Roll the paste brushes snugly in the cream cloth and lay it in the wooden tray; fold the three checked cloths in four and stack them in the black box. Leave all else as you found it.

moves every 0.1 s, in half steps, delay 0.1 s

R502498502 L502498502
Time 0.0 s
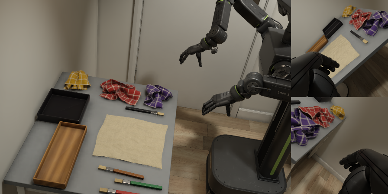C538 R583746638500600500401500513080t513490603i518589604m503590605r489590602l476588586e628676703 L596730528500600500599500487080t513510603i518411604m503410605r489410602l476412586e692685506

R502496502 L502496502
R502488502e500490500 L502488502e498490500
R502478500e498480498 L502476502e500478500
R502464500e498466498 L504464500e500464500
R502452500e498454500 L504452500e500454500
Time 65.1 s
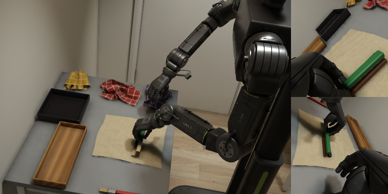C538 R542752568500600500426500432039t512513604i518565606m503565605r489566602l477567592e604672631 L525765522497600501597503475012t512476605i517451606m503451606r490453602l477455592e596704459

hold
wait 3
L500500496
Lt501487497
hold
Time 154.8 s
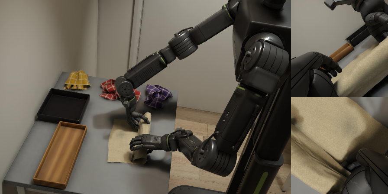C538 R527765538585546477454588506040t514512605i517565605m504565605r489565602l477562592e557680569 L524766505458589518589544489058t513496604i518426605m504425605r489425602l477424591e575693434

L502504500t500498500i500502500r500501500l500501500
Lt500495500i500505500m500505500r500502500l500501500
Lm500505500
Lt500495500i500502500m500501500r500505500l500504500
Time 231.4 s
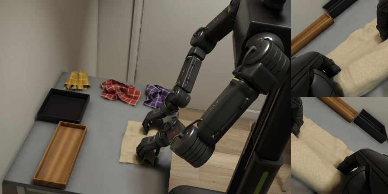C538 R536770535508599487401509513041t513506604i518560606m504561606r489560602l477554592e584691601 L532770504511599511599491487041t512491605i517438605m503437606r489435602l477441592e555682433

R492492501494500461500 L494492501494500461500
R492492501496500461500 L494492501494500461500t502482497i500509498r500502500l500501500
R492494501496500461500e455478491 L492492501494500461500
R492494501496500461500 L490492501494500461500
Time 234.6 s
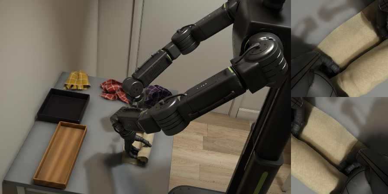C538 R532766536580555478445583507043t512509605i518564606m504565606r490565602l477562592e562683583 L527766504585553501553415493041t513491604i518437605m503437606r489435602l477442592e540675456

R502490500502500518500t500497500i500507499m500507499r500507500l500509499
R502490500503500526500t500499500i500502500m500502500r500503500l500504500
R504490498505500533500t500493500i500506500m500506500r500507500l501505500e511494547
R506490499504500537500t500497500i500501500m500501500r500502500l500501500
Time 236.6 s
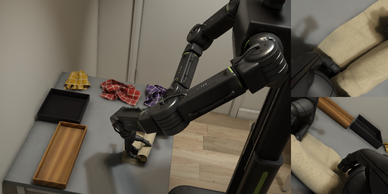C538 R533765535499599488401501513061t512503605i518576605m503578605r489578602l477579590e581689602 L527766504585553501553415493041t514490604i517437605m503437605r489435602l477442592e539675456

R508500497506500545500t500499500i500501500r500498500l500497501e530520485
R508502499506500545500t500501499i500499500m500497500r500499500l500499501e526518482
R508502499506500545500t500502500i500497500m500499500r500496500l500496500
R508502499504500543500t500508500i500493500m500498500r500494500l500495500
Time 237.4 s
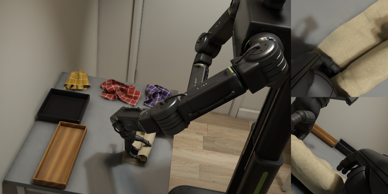C538 R533765535458590493410459512053t512507605i518572605m503574605r489573603l477576592e590695597 L528766504585553501553415493041t514490604i517437605m503437605r489435602l477442592e539675456

hold
hold
R502504500500500496500t500501500i500499500m500499500r500499500
R504508498499500494500t500502500i500498500m500498500r500498500l500499500
R504510498499500492500t500504500i500497500m500499500r500494500l500494500
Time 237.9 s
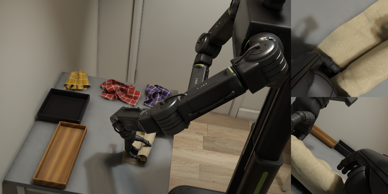C538 R533765535457590493410458512056t512505605i518574605m503574605r489574602l477575592e590695597 L527766504585553501553415493041t514490604i517437605m503437605r489435602l477442592e539675456

R506512499499500490500t500502500m500498500r500498500l500499500
R506512499499500490500t500503500i500497500m500499500r500495500l500496499
R506512499499500490500t500500499i500499500m500499500r500501500l500502499
Rt500499500
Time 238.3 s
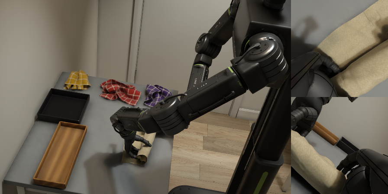C538 R534767535462592493408462512050t513508605i518570605m504571605r489570602l477571592e590695597 L527766504585553501553415493041t514490604i517437605m503437605r489435602l477442592e539675456

R504504500t500499500i500501500
hold
Rt500503500i500497500m500497500r500497500l500496500
R502500500t500509500i500491500m500492500r500491500l500490500
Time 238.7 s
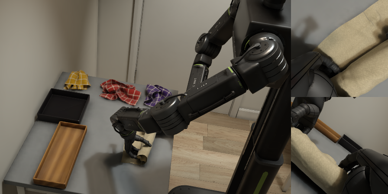C538 R534768535464593492407465512050t512508604i518570605m504571605r489571602l477572591e590695597 L527766504585553501553415493041t514490604i517437605m503437605r489435602l477442592e539675456

Rt500512500i500488500m500488500r500488500l500487500
Rt500511500i500488500m500488500r500488500l500488500
Rt500510500i500488500m500488500r500488500l500489500
Rt500510500i500495500m500495500r500494500l500495500
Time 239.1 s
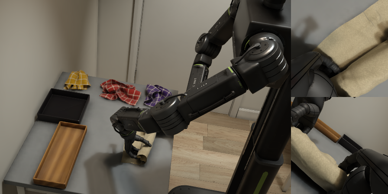C538 R534768535464593493407465512031t513517605i518561605m504562605r489561603l477561592e590695597 L527766504585553501553415493041t514490604i517437605m503437605r489435602l477442592e540675456

Rt500498500i500493500m500495500r500495499l500497500
Rt500502499i500496499m500499500r500494499l500496500
Rt501508498i500493498m500496499r500494500l500495500
Rt501514497i500492498m500496499
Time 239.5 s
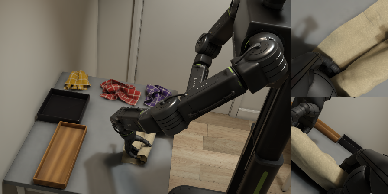C538 R534768535464593493407465512020t512521605i518554606m504553605r489550602l477552592e590695597 L528766504585553501553415493041t514490604i517437605m503437606r489435602l477442592e540675456

Rt501514497i499492498
hold
Ri499492498m500497499r500497499l500498500
Rt501512497
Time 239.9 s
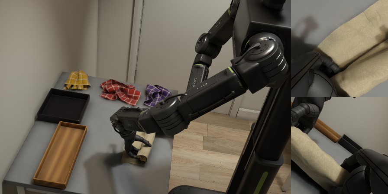C538 R534768535464593493407465512014t513524604i517552606m503551605r489548603l476549592e590695597 L528766504585553501553415493040t514490604i517437605m503437606r489435602l477442592e540675456

hold
Ri500492498l501498500
Rt501513497m500497499
hold
Ri500491497r501497499
hold
Rt501513496m500497499
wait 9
L502496500502500502500t500483498m500506499r500502500
L502494500502500504500t500487499i500506499m500503499r500501500l500497500
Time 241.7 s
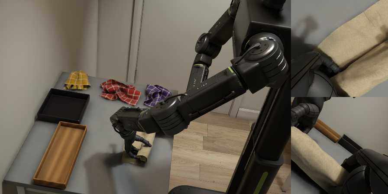C538 R534768535464593493407465512014t513524604i518551605m503550605r489548603l477547592e590695597 L528766504585553501553415493040t513490604i517437605m503437606r489435602l477442592e540675456

L502492500501500508500t499496500i500498500m501497499r500496500l500490501
L500492500501500508500t499498500i500497500m501496499r500497500l501491500
L500492500501500510500t499505500i500492500m501492500r500492500l501489500
L500492498501500510500t500502500i500496500m500496500r500498500l500495499
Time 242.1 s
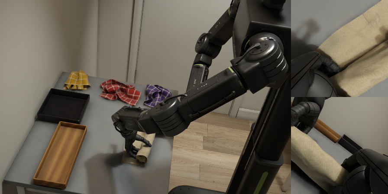C538 R534768535464593492407465512013t513524604i518551605m503550605r489548603l477547592e590695597 L527765504583556501556417493044t513489604i517433605m504432605r489432602l477433592e539674454

L500492498502500518500t500507500i500492500m500493500r500494500l500493499
L502492498503500526500t500502500i500498500m500499500r500499500l500497500e493480465
L504492500505500535500t500507500i500494500m500494500r500493500l500495499e494476461
L506492501504500537500t500503500i500498500m500498500r500497500
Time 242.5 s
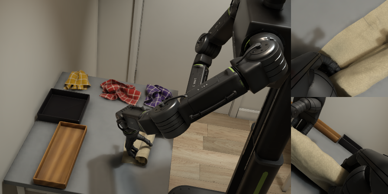C538 R534768535464593493407465512013t513524604i518551605m503550605r489548603l477547592e590695597 L527765504578562502562422492056t513494604i517426606m504426605r489426602l477425592e539673450

L506492501506500537500t500507500i500494500m500494500r500493500l500494498
L506494501506500537500r500496500
L506494501506500539500
L508496501506500539500
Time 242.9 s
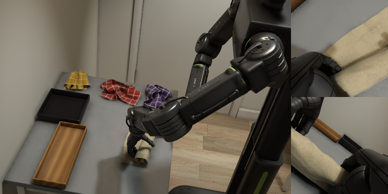C538 R534768535464593493407465512013t513524604i518551605m503550605r489548603l477547592e590695597 L527764504562578504578439490069t512502604i518420606m504420605r489419602l477420590e538669444

L512498501506500541500m500499500
L514500499506500541500
L514500499506500541500
L514502499506500541500e528522477
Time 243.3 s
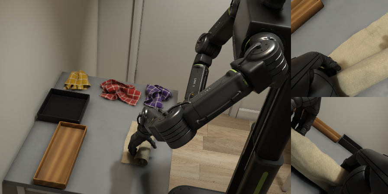C538 R534768535464593493407465512013t513524604i518551605m503550605r489548603l477547592e590695597 L528764504544590506590457488070t512502604i518419606m504419605r489419602l477420590e541670439

L512502499506500541500
L510504501506500541500t500498500i500501500m500501500r500501500l499500500
L508504501506500541500t500495501r500505500l500503501
L508502501506500541500t500498500m500502500r500501500l500501500
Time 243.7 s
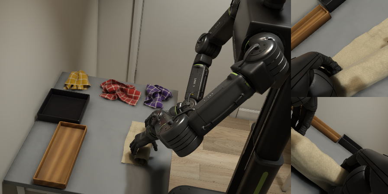C538 R534768535464593493407465512013t513524604i518551605m503550605r489547603l477547592e590695597 L529765504523597509597478487069t512501604i518420606m504420605r489420602l477420590e546674435

L508502501506500541500t500498500m500501500r500504500l500502501
L506504501506500539500t500493500i500503500m500502500
L506504501506500539500t500499500m500503500r500501500l499498499e532528499
L508506501506500539500t500497500i500502500m500502500r500503500l500501500
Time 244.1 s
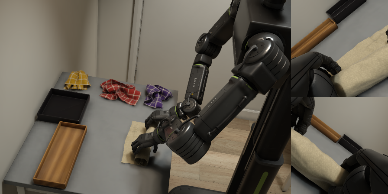C538 R534768535464593493407465512013t513524604i518551605m503550605r489547603l477547592e590695597 L529766504502599512599499487061t513496605i517422606m504422605r489424602l477424591e552679434

L508506499506500539500t500501500m500502500r500501500l500499500
L508508501506500539500t500499500m500501500r500504500l500501500
L508506501506500539500t500493500i500503500m500502500
L506506501506500537500t500499500m500503500r500500499l500498500
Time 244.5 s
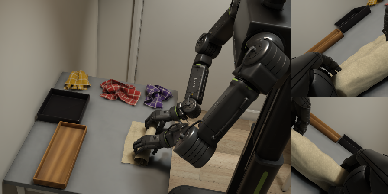C538 R534768535464593493407465512013t513524604i518551605m503550605r489547603l477547592e590695597 L529767504482597515597520487059t513495605i517423606m504424605r489427602l477427592e557684434

L506504501503500526500t500496500m500502500r500502500l499500499e517518514
L504502500502500516500t500503500i500501500r500498500l499498499
Ll500498500
Ll500497500
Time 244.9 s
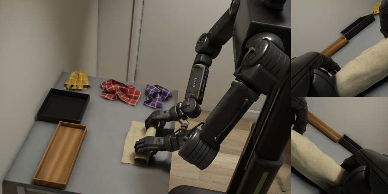C538 R534768535464593493407465512013t513524604i518551605m503550605r489547603l477547592e590695597 L529768504468593517593534488054t513493605i517426606m504426605r489427602l477426592e561687436

hold
hold
L502500500t500499500i500502500m500503500r500503500l500503500
L500502500t500493500i500507500m500508500r500508500l500509500
L498502502t500490500i500511500m500512500r500512500l500511500
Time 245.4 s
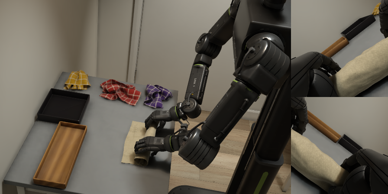C538 R534768535464593493407465512013t513524604i518551605m503550605r489547603l477547592e590695597 L529768504468593517593535488055t512495605i517426606m504427605r489426602l477425592e561687436

L498502502t500490500i500511500m500512500r500512500l500508499
Lt500490500i500512500m500512500r500512500l500508499
L500500500t500490500i500513500m500512500r500512500l500511500
Lt500489500i500506500m500506500r500506500l500510500
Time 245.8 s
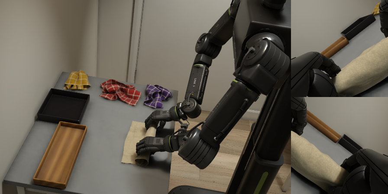C538 R534768535464593493407465512013t513524604i518550605m503550605r489548603l477547592e590695597 L529768504468593517593535488030t513484605i517440606m504441606r489440602l477438592e561687437

Lt500494499i500506499m500505499r500506499l500505500
Lt500496499l500502500
Lt501494498i500505499r501509499l500506500
Lt501488497i500507498m500504499
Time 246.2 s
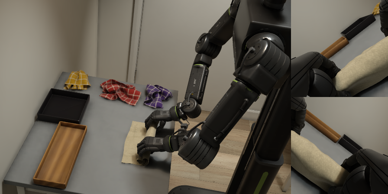C538 R534768535464593493407465512013t513524604i518550605m503550605r489548603l477547592e590695597 L529768504468593517593535488019t512479605i517447606m504447606r489446603l477447592e561687437

Lt501485496i500508498m500504499r501503499
Lr500504499
Lr500503499
hold
hold
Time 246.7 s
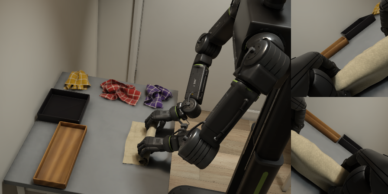C538 R534768535464593493407465512013t513524604i518550605m503550605r489548603l477547592e590695597 L529768504468593516593535488015t512477604i518450605m504449605r489449603l477453592e561687436

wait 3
R498500500497500488500 L498500500499500488500
R496498502497500474500 L496498502496500476500
R492498501496500463500e472482517 L494498501496500463500
R492498501494500461500e466480517 L494498501496500459500
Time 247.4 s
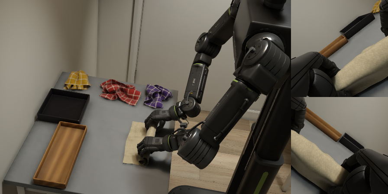C538 R534768535469595492405470512013t513524604i518550605m503550605r489548603l477547592e589695598 L528768504472595516595530487015t512477604i518450605m504449605r489449603l477453592e560686436

R492498501494500459500 L494498501496500459500m500503499
R492498501494500459500 L494498501494500459500
R492498501494500459500 L494498501494500459500e459470504
R492498501494500459500 L494498501494500459500
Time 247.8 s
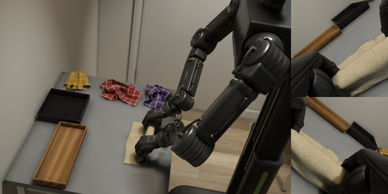C538 R533768535490599489401492513013t513524604i518550605m503550605r489548603l477547592e584692600 L528768504493599513599508487014t512476604i518450605m504450605r489449603l477453592e555682434

R492496501494500459500 L494498501494500459500
R492498501494500459500 L494498501494500459500
R492498501494500457500 L494498501494498457500l500501500
R492498501494500457500 L494498501496500457500
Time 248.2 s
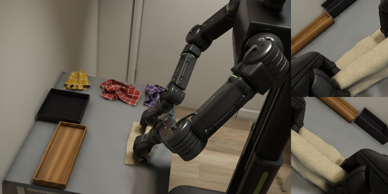C538 R533769535512598486402514513013t513524604i518550605m503550605r489548603l477547592e578689601 L527769504515598510598486487014t512476604i518450605m503450605r489449603l477453592e549678436

R492498501494500459500 L494498501496500457500e459468526
R492500501494500459500 L494498501496500459500
R492500501494500459500e458478480 L496500502494500459500i499507498
R492500501494500459500 L494500501494500459500
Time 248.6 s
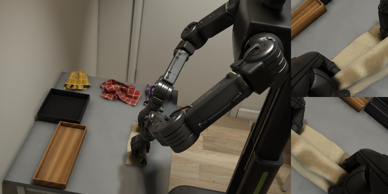C538 R532769535534593483408536512013t513524604i518550605m503550605r489548603l477547592e573686599 L527769504538592507592464487013t512476604i518450605m503450605r489450603l477454592e543673439

R492500501494500459500 L496500502494500459500
R492500501496500459500 L494500501494498459500t501487497
R492502501496500459500 L494500501494498459500
R492502501496500459500 L496502502494498459500
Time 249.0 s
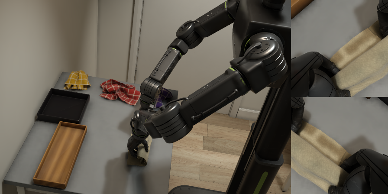C538 R531769536554582481418556510013t513524604i518550605m503550605r489549603l477547592e567683595 L526769504557582504582444489013t512476604i517450605m503450605r489450603l477454592e539671445

R494504501494502459500 L496502502496500459500m500503499
R494502501494502459500 L498502502496500457500
R494504501494500459500 L498502502496500457500
R494502499496500461500 L498500502496500459500t501487496
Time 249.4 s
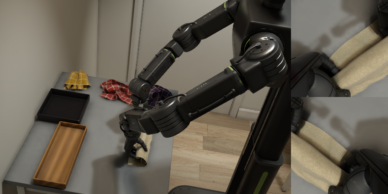C538 R530769536571567479433573509013t513524604i518549605m503550605r489549603l477547592e563683587 L526769504574568502568427492013t513476604i517450605m503450605r489450603l477454592e538672452

R498502500497500472500 L500500502497500472500
hold
hold
hold
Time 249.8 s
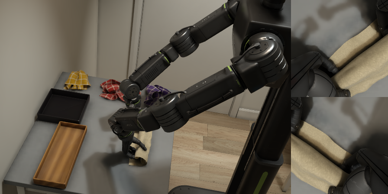C538 R529769536581554477446584507012t513523604i518548605m503549604r489548603l477547592e560682576 L525769504585553501553416493013t513476604i517450605m503451605r489450602l477454592e539676460

hold
hold
R504498500i500495499
R504494500500500502500t501511497i500498499m501500500r500499499l500502500
R502490500500500504500t500502499i500505500m500506500r500504500l499508500
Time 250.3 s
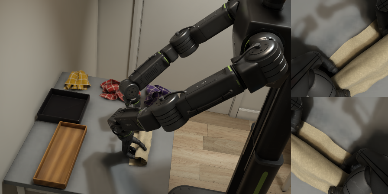C538 R529769536582553477447584507012t513523604i518549605m503549604r489548603l477547592e559682576 L525769504585553501553415493013t512476604i517450605m503451605r489450602l477454592e540676461

R502488500501500506500t500501500i500505500m500505500r500504500l500507500
R500488500t500494500i500511500m500510500r500511499l500511500
R498488502501500506500t500496501i500506501m500505501r500507499l501506500
R498490502t500492500i500509500m500508500r500509499l501509500
